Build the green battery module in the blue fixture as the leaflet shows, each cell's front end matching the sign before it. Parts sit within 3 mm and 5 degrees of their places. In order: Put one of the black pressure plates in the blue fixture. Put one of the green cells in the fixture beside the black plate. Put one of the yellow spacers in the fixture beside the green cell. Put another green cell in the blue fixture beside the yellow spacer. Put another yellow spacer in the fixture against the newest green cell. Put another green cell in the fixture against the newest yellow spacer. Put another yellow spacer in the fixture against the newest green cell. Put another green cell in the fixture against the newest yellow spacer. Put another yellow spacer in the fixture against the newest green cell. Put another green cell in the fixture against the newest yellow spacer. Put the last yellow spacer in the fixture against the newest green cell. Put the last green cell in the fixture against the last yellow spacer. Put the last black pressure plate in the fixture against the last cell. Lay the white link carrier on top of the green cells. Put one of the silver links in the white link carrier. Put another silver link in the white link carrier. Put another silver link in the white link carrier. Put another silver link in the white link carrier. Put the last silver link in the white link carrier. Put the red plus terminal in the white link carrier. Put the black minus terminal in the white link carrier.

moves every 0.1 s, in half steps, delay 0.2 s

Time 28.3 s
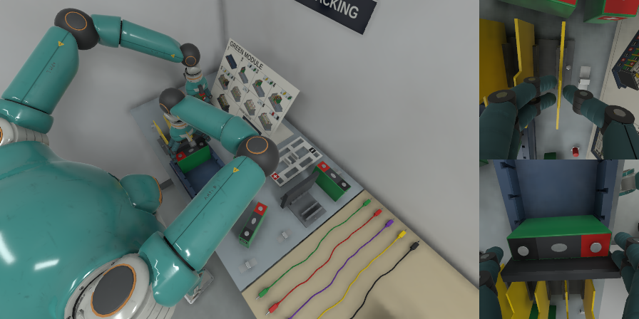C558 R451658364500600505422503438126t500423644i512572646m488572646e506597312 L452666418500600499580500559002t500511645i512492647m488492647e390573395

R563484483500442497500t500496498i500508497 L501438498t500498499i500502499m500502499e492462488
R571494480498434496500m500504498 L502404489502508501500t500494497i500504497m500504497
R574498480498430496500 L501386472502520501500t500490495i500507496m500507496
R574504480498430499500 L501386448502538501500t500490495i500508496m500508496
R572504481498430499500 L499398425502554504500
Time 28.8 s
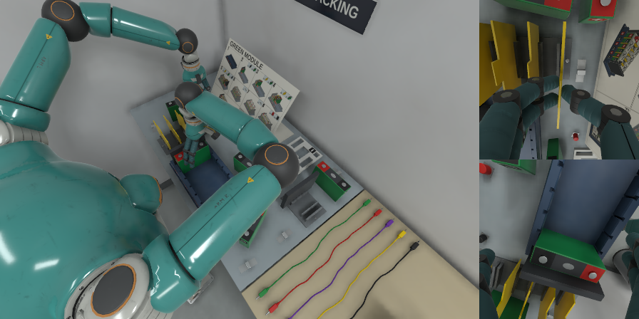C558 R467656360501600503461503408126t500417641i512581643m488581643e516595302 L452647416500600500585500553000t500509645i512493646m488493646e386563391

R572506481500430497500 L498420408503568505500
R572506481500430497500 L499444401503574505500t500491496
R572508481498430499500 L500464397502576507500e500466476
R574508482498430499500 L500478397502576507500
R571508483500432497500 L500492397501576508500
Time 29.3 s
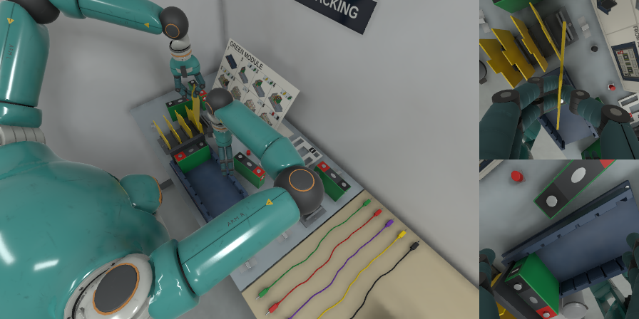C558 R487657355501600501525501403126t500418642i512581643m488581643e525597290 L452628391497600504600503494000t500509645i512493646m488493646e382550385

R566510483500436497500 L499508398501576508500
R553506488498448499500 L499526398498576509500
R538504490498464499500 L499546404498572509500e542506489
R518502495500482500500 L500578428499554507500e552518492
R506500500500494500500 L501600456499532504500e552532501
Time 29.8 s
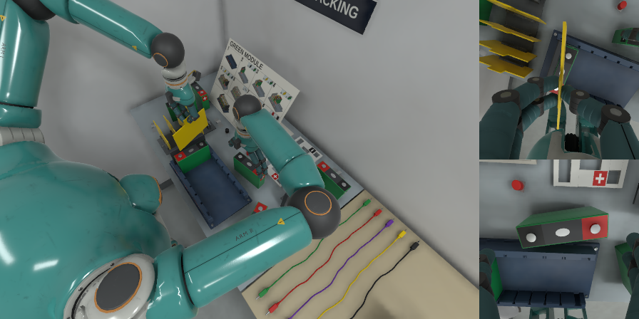C558 R503659350501600500570499429126t500418642i512581643m488581643e529598281 L452632364493599508571510430000t500509645i512493646m488493646e389549381

L499592480499514502500
L500566494
R498498499 L500534500
hold
L500500500500500500500
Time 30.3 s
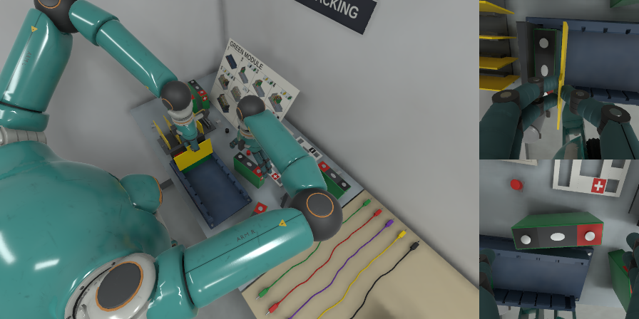C558 R503659350501600500572499431126t500418642i512581643m488581643e529598281 L452652358493599508559511420000t500509645i512493646m488493646e398556382

hold
R499504502t500503502i500497502m500498502 L499500504
R499520504 L492500512497500497500
R499538504t500502501 L488502519495502496500
R500546503t500501500 L490506518
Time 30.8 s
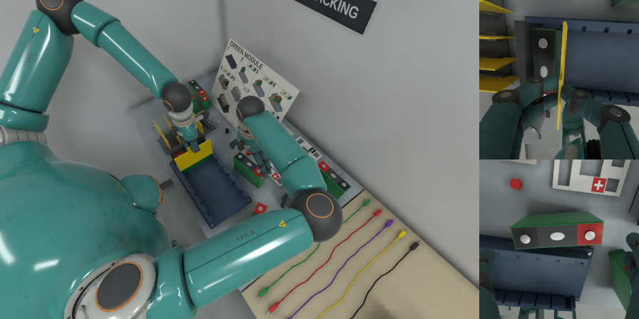C558 R503662351501600500572499431126t500420643i512579644m488580644e529599281 L451652359494600507559509420000t500509645i512493646m488493646e397557383

R500544500m500499500 L496512507
R500534500 L500520500
R500524500 L500526500
L500534500
L500540500
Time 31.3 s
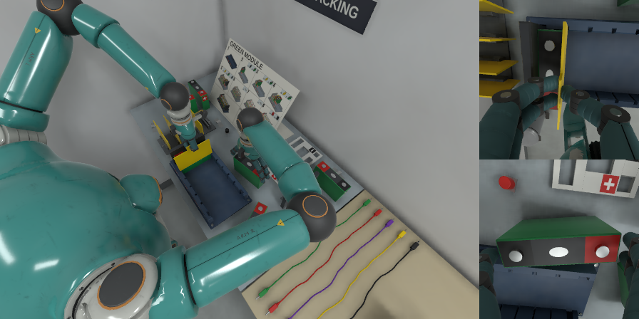C558 R503672351501600500572499431126t500420643i512578644m488578644e529604282 L450657361494600506559508419000t500509645i512493646m488493646e396559385

R500500500 L500536500
L500526500
L500514500
hold
hold
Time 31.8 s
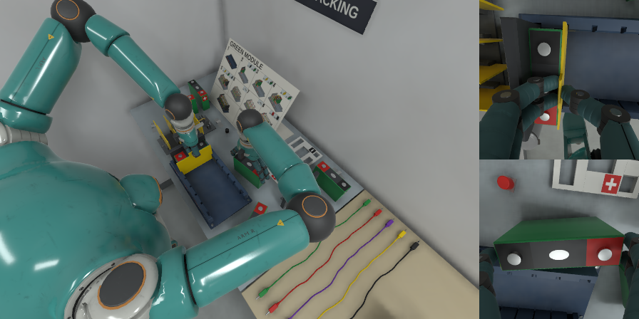C558 R503672351501600500572499431126t500420643i512578644m488578644e529605282 L450664361494600507559509419000t500509645i512494646m488494646e399564386

R500502500t500504502i500494502m500496502 Lt500493497i500506498m500506498
Rt500512502i500486502m500488502 L500496500t500498499i500502499m500502499
R500502500t500512502i500487502 L500472500t500501500i500499500m500499500e490480494
Rt500509501i500499501m500492501 L500446503500498500500t500502500i500498500m500498500
Rt500501502i500495503m500496503 L499442513498488499500t500503500i500497500m500497500
Rt500511506i500486505m500488505 L493456529498474499500t500504500i500496500m500496500
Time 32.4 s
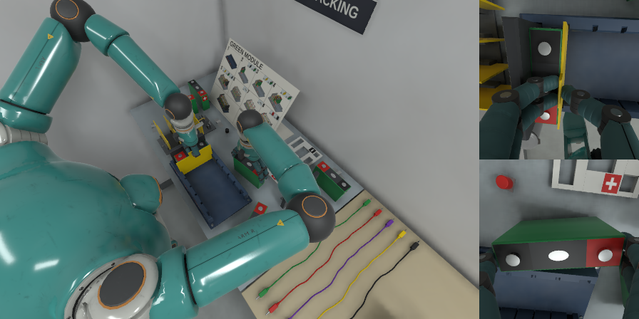C558 R503672351501600499572499430126t500427644i512571645m488571645e529605282 L450660361495600507559509419001t500510645i512492647m488492647e397560385

Rt500522507i500476505m500479506 L491474553500454497500t500505500i500494500m500494500
Rt500526507i500476505m500477505 L490488571500436494500t500503500
Rt500529507i500475504m500476504 L490498581500428494500t500501500e464500514
R497496500 L488502583500428494500e471502512
R497474500 L490506581500430497500e477506511
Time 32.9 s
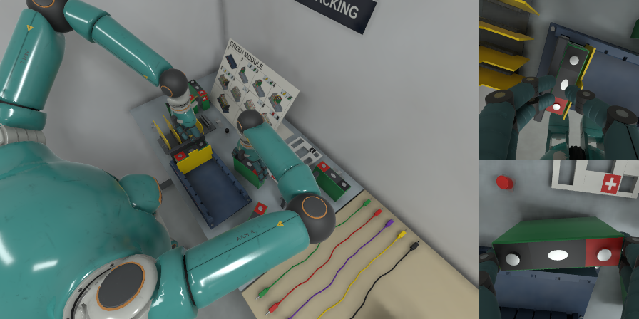C558 R503672351501600500572499430126t500427645i512570647m488570647e529605281 L448652374496600504586506449012t500516645i512487646m488487646e387558388

R497446497500498500500 L488508580500428497500
R488416487501490498500 L488506580500428497500
R471406466501476498500 L487512579498430496500
R445414444500456500500 L488514577498432499500
R425428434500440500500 L489514573498434499500
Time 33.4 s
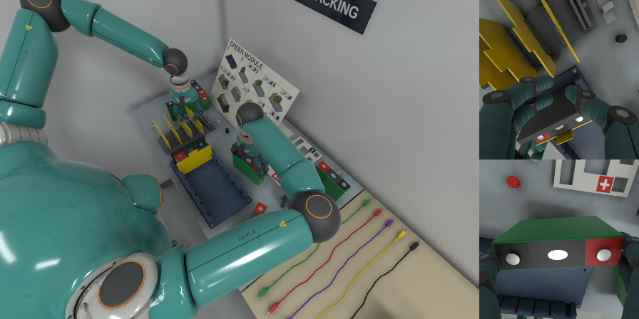C558 R500658347501600500578499437126t500426646i512569647m488570647e530597279 L445654398498600500598502521013t500516645i512486647m488486647e381561392

R414450443499430502500 L491514559498448499500
R413462463500424500500e489480522 L493510542500464500500
R410476493500422500500e478486550 L496504520500482500500
R412486518500424500500e465496570 L499500504501494498500
R417498547499426502500e455506585 L500500500
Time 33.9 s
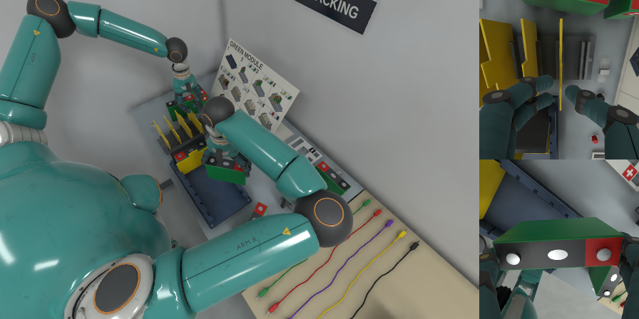C558 R480646336502600501600499490126t500426646i512569647m488570647e528591282 L443657411498600498581503559013t500516645i512486647m488486647e380565394

R422506567500430500500e445510587
R437518572502442501500e445518577
R453522565502454501500e454518558 L500500500
R474530541502474501500e471520536
R490528518502490501500e488518514
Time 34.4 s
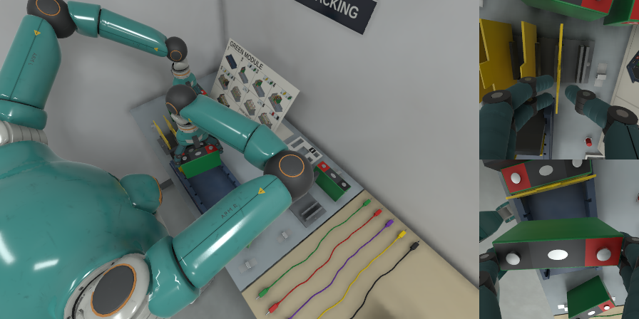C558 R460649351501600501586499551126t500426646i512569647m488570647e515595303 L443657412499600498580502559013t500516645i512486647m488486647e380565394

R499516504e499510502
R499502502e500502500
Re501498498
hold
R501496498 Lt500502500i500498500m500498500
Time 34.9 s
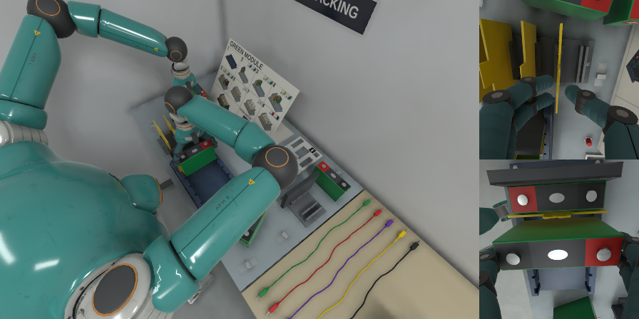C558 R457655355501600501581499558126t500426646i512569647m488570647e513598305 L443657412499600498580502559013t500516645i512486647m488486647e380565394

R500510503
R496522507502500501500 L500504500
R493532508 L498522499e510504501
R495536509 L496538499
R495536506 L497536500
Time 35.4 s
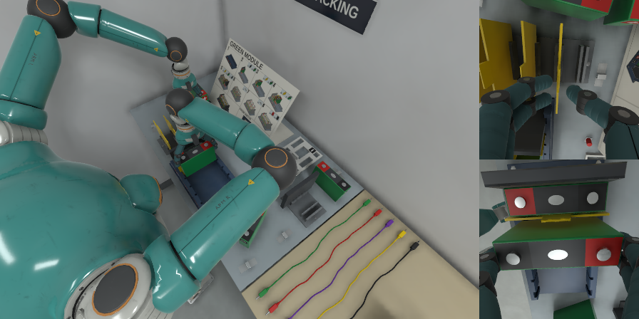C558 R457659356500600501582499558126t500426646i512569647m488570647e513601305 L443658412499600498580502559016t500517645i512484647m488484647e381565394

R496528505 L500524500
R499520502 L498514499
R499514502 L498506499
hold
hold
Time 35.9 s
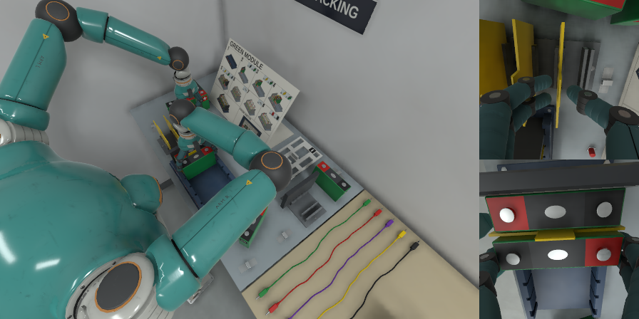C558 R456668357500600501582499558126t500426646i512569647m488570647e512606306 L443665411499600498580502559017t500517645i512484647m488484647e382568395

hold
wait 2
R498504499t500514505i500488503m500489503 Lt500495500i500505500m500505500
R500502497t500499500i500500501m500500501 L501502498
R504474498500502500500t500499500i500502500m500502500 Li500505500m500505500
R515446498500506500500t500498499i500502500m500502500 Lt500495500i500505500m500505500
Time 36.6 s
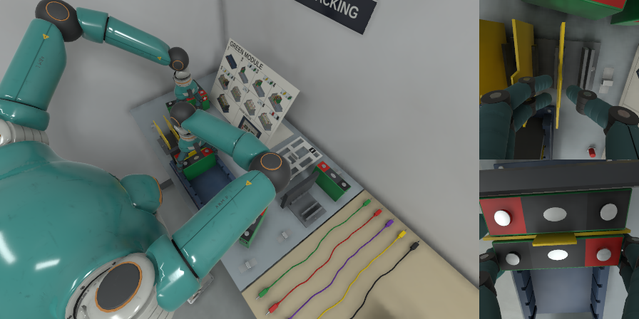C558 R456669357500600501582499558126t500425645i512570647m488571646e512606306 L443665411499600498580502559011t500514645i512487647m488487647e382568395

R549440493501518498500t500497499i500503500m500503500 Lt500495500i500505500m500505500
R584452486501530496500t500493496i500509496m500509496 L500494500i500505500m500505500
R607464485502540494500t500495497 L502470501t500495500i500505500m500505500
R615472484504544495500 L501438498502502501500t500498499i500502499m500502499
R618480481504544495500i500503498m500503498 L502406489502508501500t500494497i500504498m500504498
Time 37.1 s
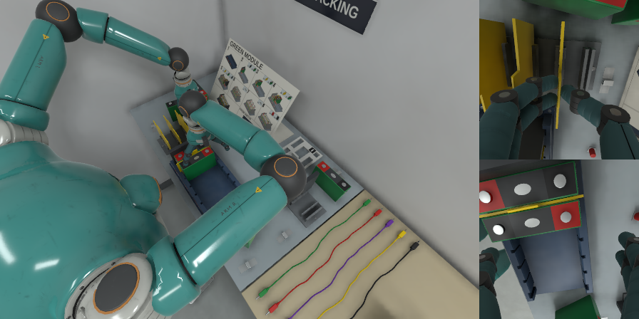C558 R472656355503600503592497539126t500419642i512578645m488578644e520598297 L443663411499600498580502559001t500510646i512492647m488492647e381567395

R618486481504544495500i500502499 L507386474500518500500t500490495i500507496m500507496
R618490484505546497500 L514384448500538503500t500490495i500508496m500508496e485446471
R619492482505546497500 L519398424502556504500t500489495i500508496m500508496e496448468
R619494482507544495500 L524420406503568503500e505456470
R619500482505544497500 L526446398502574504500i500508497m500508497e514468475
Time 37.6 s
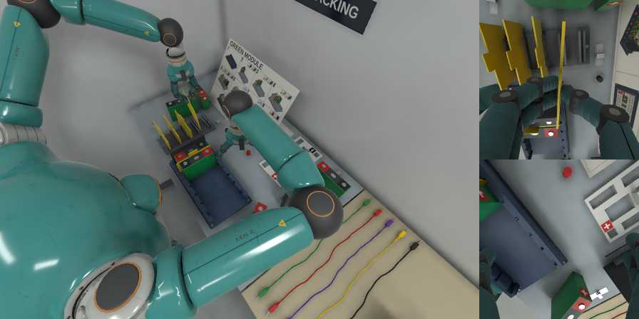C558 R505652350507600506600493497126t500418642i512581643m488581642e530595277 L445635401498600500594502535000t500508645i512493646m488493646e377554388

R619500485507544498500 L526464395500576506500e524478479
R619496485508544497500 L526474395500576506500e530482478
R619500482508546497500 L526490395500576506500e541488477
R619506482510546498500 L526508395500576506500e548494478
R621510484510544498500 L526528395498576506500e558504479
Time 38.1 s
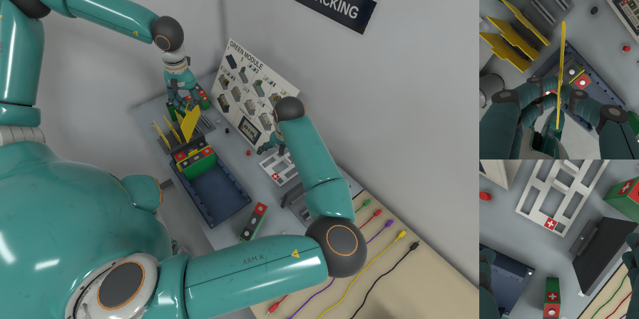C558 R541652344512599509587493452126t500418642i512581643m488581642e534595265 L453626370495600505591507459000t500508645i512493647m488493647e384547382

R619512485510544498500 L523548401498572506500
R614514486510542498500 L518576425499554504500
R602526483508538499500 L508602454499534504500
R577526491507528498500 L504592480499516502500
R549524495505518497500 L501566496
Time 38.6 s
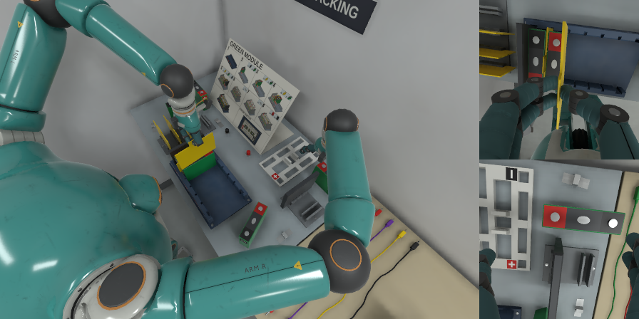C558 R571657339517598512563499422126t500418642i512581643m488581642e535598262 L457645350492599507559510420000t500508645i512493647m488493647e402553378

R522516496503510497500 L499534502e511510499
hold
R500500500500500500500
hold
R499500502 L500500500
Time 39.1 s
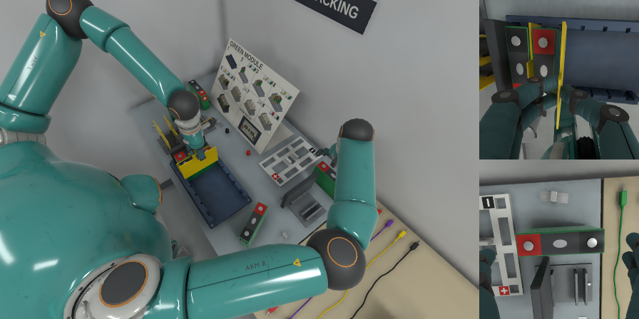C558 R576660339518598512558499418126t500418642i512581643m488581642e535600263 L457652350493599507559510420000t500508645i512493647m488493647e405557378

hold
hold
hold
R499498502
hold
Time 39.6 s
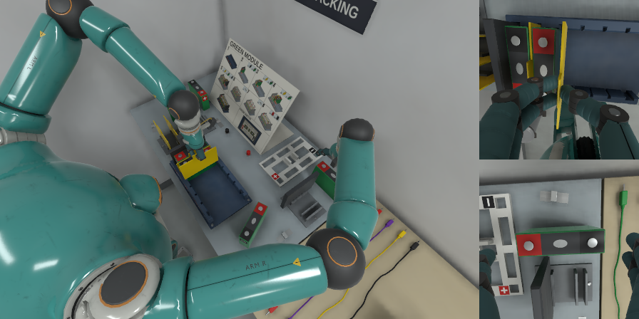C558 R576660339518598512558499419126t500418642i512581643m488581642e535600263 L457652350493600507559510420000t500508645i512493647m488493647e405557378

hold
hold
R500518497t500503502i500499501m500501500 L494502510
R498538493t500506503i500496502m500498501 L488506519
R497546495499500502500t500502501i500499501m500501500 L491510516
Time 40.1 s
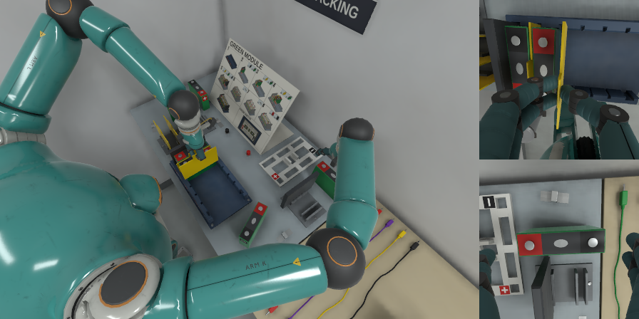C558 R575662338518598512558499419126t500419642i512581643m488581642e535601263 L456652351493600507559510420000t500508645i512493647m488493647e404557379

R500540500t500505502i500496502m500497502 L496512507501502498500
R501534498t500498499i500499500 L499518502
R501524498t500501500i500497501m500498501 L500526500
R500512500t500497499i500501500 L501536498
L500542500
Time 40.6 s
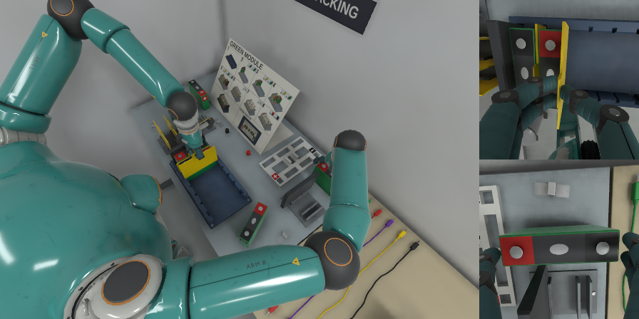C558 R575671338518598512558499419126t500422644i512577645m488579644e535605263 L456657353494600508558510419000t500508645i512493647m488493647e404559380

L500536500
L500526500
L500514500
hold
hold
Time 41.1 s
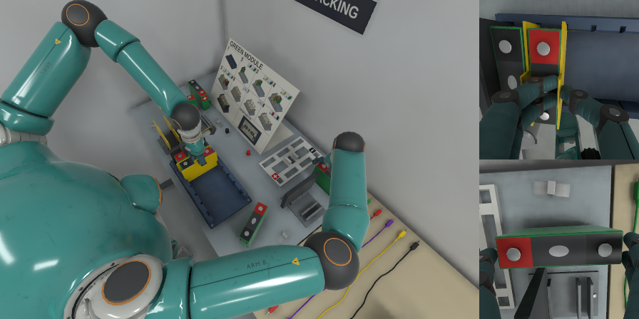C558 R575671338518598512558499419126t500420643i512579644m488579644e535606263 L456664352494600508558510419000t500508645i512493647m488493647e408564381

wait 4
R502500501
hold
R500500500
hold
Rt500507502i500493502m500496502 L499502502t500493497i500506497m500506497
Rt500515502i500485502m500489502 L499500502t500498499i500502499m500502499
R500502500t500513502m500489503 L499494502500498500500t500501500i500499500m500499500
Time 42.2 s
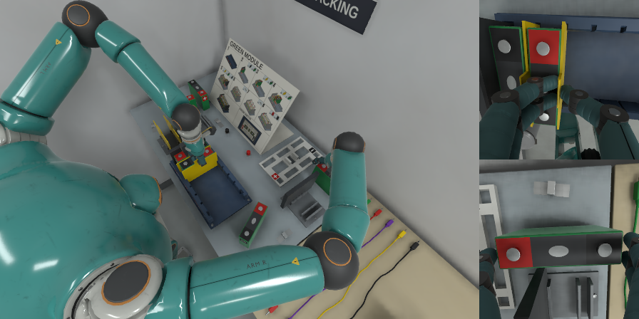C558 R575671338518598512558499419126t500423644i512576645m488577645e535606263 L456664352494600508558510419000t500508645i512493646m488493646e408564381

Rt500505501i500496501 L496470507500494500500t500502500i500498500m500498500
R499498502t500499502i500495503m500496502 L493444517500486500500t500503500i500496500m500496500
Rt500510505i500486505m500488504 L480438544500462497500t500503499i500495500m500495500e443458511
Rt500522507i500477505m500480505 L468448570500438494500t500504499i500494500m500494500
Rt500527507i500477505m500479505 L463464585498426493500t500503500i500496500
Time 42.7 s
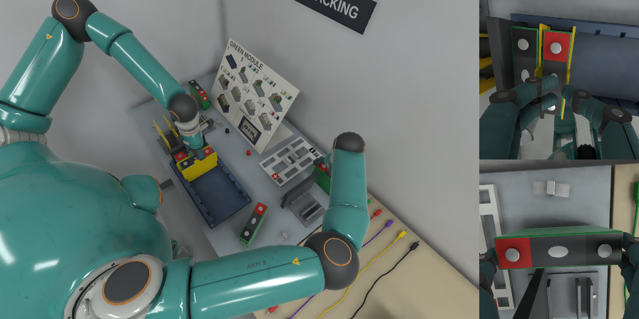C558 R575671338518598512558499419126t500426645i512570647m488570646e535606263 L453653359494600507574509433007t500513645i512489646m488489646e400558382

Rt500530507i500475503m500477503 L462478589500424494500
L462488589498424496500
R499498502t500528507i500474504 L460494588498424496500e441496515
R500476500m500477504 L461502590500422497500
R499448502 L462506589498424499500
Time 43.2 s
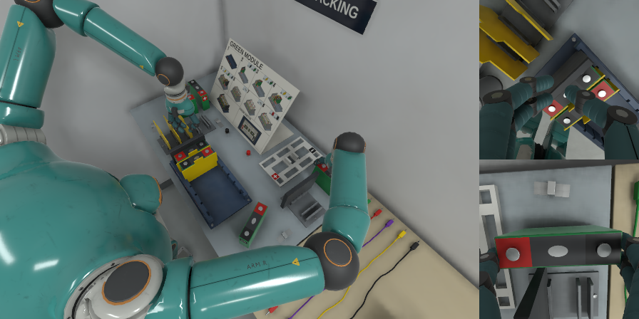C558 R575671338517598512558500419126t500427646i512570646m488570646e535606263 L443649381496600502600504491013t500515645i512486647m488485646e381555388

R502410501 L462512586498426499500
R499382502 L461522580498430499500
R498384499 L468534560500446500500
R498398499 L480538538500464500500e488528516
R491418489500496500500 L491526519500482500500e494524513
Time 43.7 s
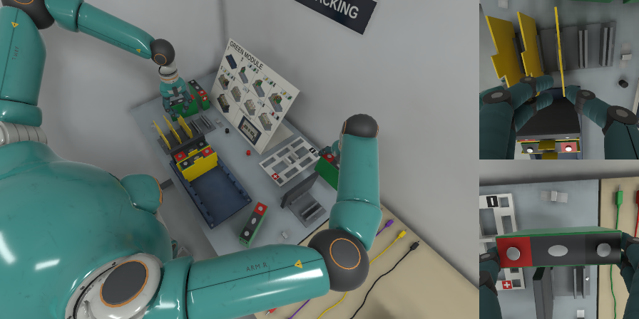C558 R575647338518598512558500419126t500426646i512570646m488570646e535596262 L433655403497600498583504556013t500515645i512486647m488485646e371559392

R477430475500490500500 Le498510506
R454440449497484500500e502464438
R433452428496476502500e500466415
R417460419496470502500e497470404
R410468421496466502500e491476404
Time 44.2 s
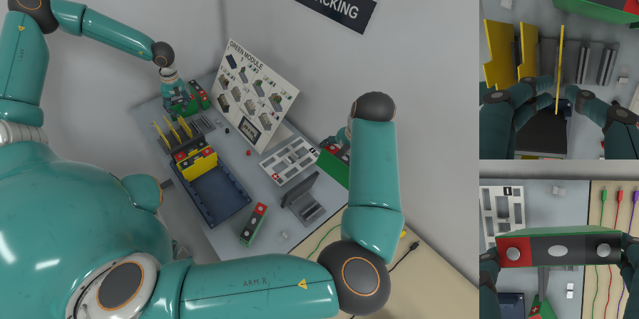C558 R566632328516598513567499426126t500426646i512570646m488570646e535587250 L433657404497600498580504560013t500515645i512486647m488485646e370562394

R400476426496462505500e486478413
R398474432497460503500e481478419
R390482441496458505500e480480435
R385486452496456505500e483484450
R379492468497452503500t500527506i500474504e488488468
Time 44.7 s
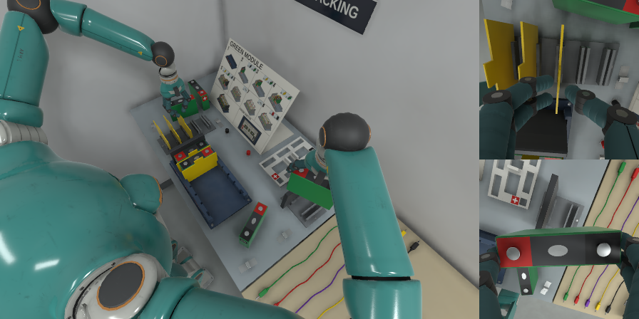C558 R536626308509599514591498458126t500426646i512570646m488570646e531581227 L433657404497600498580504560013t500515645i512486647m488485646e370562394

R377498485499450504500e495490490
R377502504499450504500e506496524
R380502522500452503500e516502551
R384508542502452504500e522508581
R390514555503454505500e521514604
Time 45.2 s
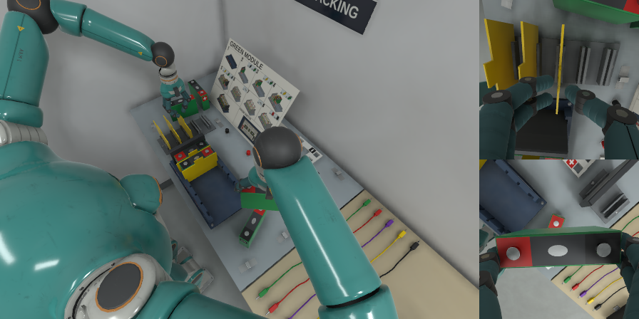C558 R506627307502599515600499498126t500426646i512569646m488570646e531579228 L433657404497600498580504560013t500515645i512486647m488485646e370562394

R399520566503456503500e516520621
R406522574504460501500e506522630
R413526581505464504500e494526631
R419530586506466502500e484528624
R428540585504468501500e475534614
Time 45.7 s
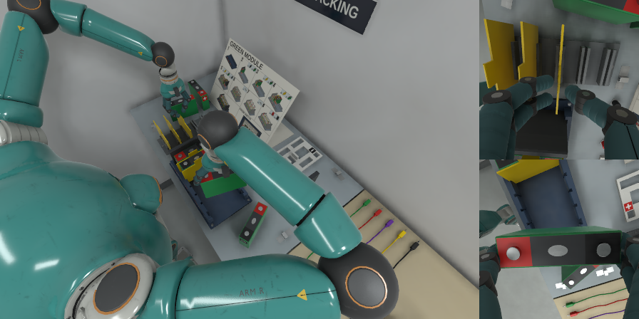C558 R479634326494598516593500537126t500426646i512570646m488570646e534585261 L433657404497600498580504560013t500515645i512486647m488485646e370562394

R437546581504472501500e470536598
R453556563504480501500e475540571
R469560545504488501500e483542546
R486546525504494501500e491530522
R496534507e499522504
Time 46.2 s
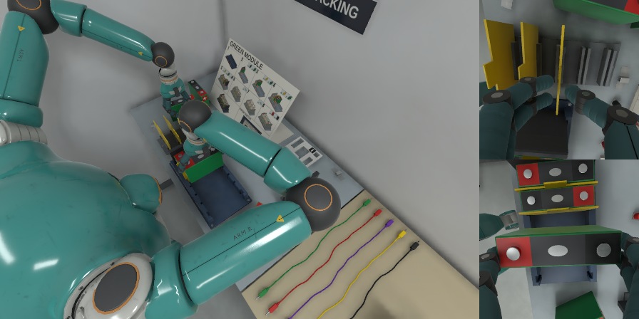C558 R464650345490598517582499557126t500426646i512569646m488570646e527595286 L433657404497600497580504560013t500515645i512486647m488485646e370562394

R501518498e501512498
Re501502498
hold
hold
hold
hold
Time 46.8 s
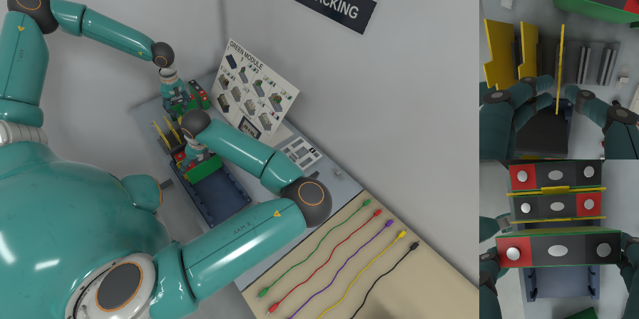C558 R464655346489598518582498558126t500426646i512569646m488570646e527599287 L433657404497600498580504560013t500515645i512486647m488485646e370562394

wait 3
R496508502502498504500 Lt500502500i500498500m500499500
R495524506 L500504500
R495534506502500504500 L498522499501502498500
R496536505 L498538499m500499500
R496534505 L500538497
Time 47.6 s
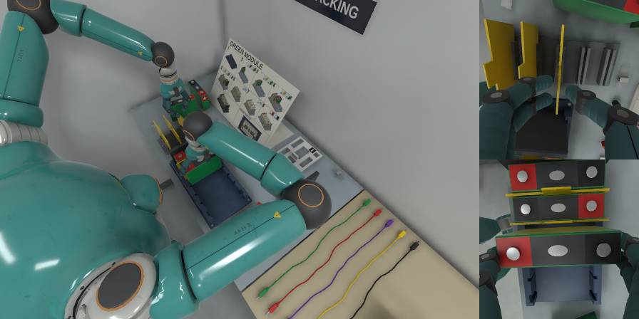C558 R463660347487597518581500558126t500426646i512569646m488570646e527603287 L433659404498600498580503560015t500517645i512484647m488485646e371563395

R496528505 L501526498
R496520502t500526506i500473504m500476504 L500514500
R497512500
R500502500
hold
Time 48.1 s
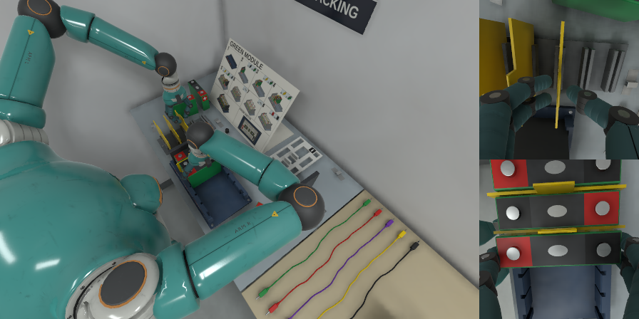C558 R462668348487597519581500558126t500426646i512569646m488570646e526608288 L433665404498600498580503560016t500517645i512484647m488484647e372566396

hold
R500502500t500519505i500480504m500482504 L498500499t500496500i500504500m500504500
R499500502t500506502i500493502m500494502 Lt500495500i500505500m500505500
R501478498t500499500i500501500m500501500
R508456488500498500500t500498500i500502500m500502500 Lt500495500i500505500m500505500
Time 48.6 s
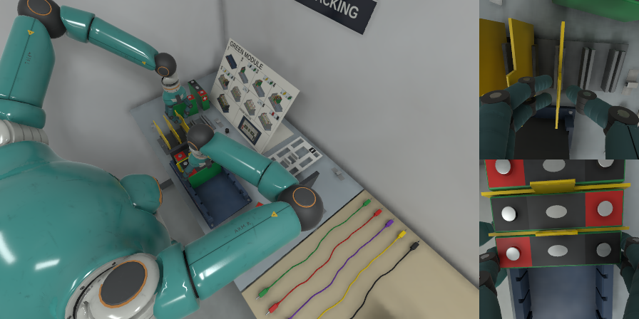C558 R462669348486597518581500558126t500425645i512570646m488570646e526609288 L433665404498600498580503560009t500514645i512487647m488487647e372566396

R530452465501492498500t500497499i500504500m500503500e523460459 Lt500495500i500505500m500505500
R554468441500486497500t500496498i500506500m500505500e535464427 L501496498500502500500t500495500i500505500m500505500
R572480424498482499500t500493495i500510496m500510496 L501472498t500495500i500505500m500505500
R578488417498478499500t500495497m500508497 L501444498t500498499i500502499m500502499
R581494414500478497500t500497498i500505497m500505497 L501414496t500494497i500504498m500504498
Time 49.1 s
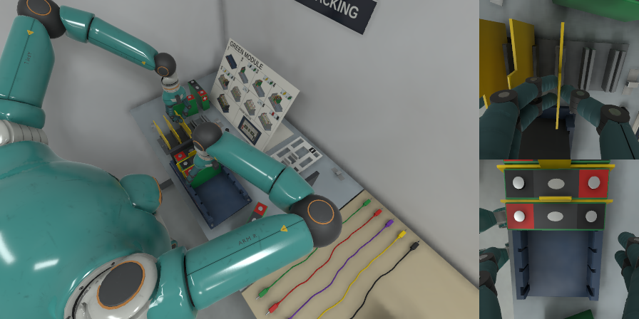C558 R475660335485597517574499567126t500420643i512578645m488578644e533601273 L433661404498600498581503559000t500509646i512492647m488492647e372565395

R581496414500478497500i500502499 L504396490500506500500t500491495i500507496m500507496
R581498414497478497500 L514390469500522500500t500490494i500508496m500508496e487450473
R580500415497478497500 L526398446502538501500t500489495i500508496m500509496e502456473
R578502417498480499500 L538416424502554501500i500508497m500508497e517462475
R573504423500482500500 L544434411503566503500t500490496
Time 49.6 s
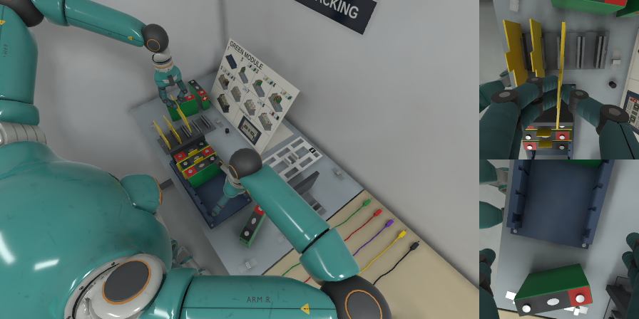C558 R494659313484598513561499580126t500418641i512581643m488581642e536594239 L436637397498600499589502546000t500508645i512493646m488493646e367554390

R557504441498484499500 L548456403502570504500
R540500461500488497500 L549466402500570503500
R521502479 L548484403500570503500
L546494402502572504500e565490475
L547506401500572506500e575494470
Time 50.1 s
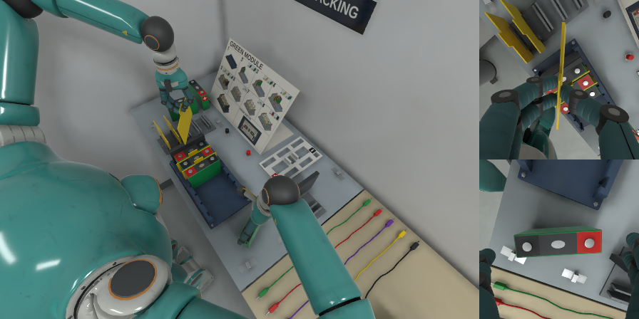C558 R508660299483598511550499586126t500418641i512581643m488581642e530588220 L448625372496600503598505483000t500508645i512492646m488492647e380548384

L549516402499570504500e579502468
L549538405499568504500
L544554411499564504500
L530580439499544504500
L515594468500524500500
